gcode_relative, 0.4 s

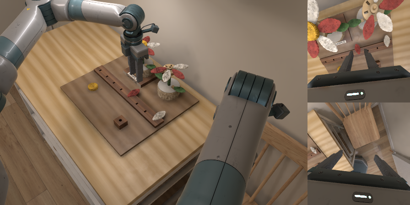R 680 30 278, 0 0 -100, 0 -100 0, 128. L 490 546 132, 0 1 -100, 47 -88 0, 44. Base. Camera 495 -268 862, 6 67 -74, 100 -8 0

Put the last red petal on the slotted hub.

T1 G91 G1 X0.3 Y-0.1 Z-0.3
T2 G91 G1 X-3.1 Y3.6 Z-46.5 A0.1 B0.1 C5.0 S43.9
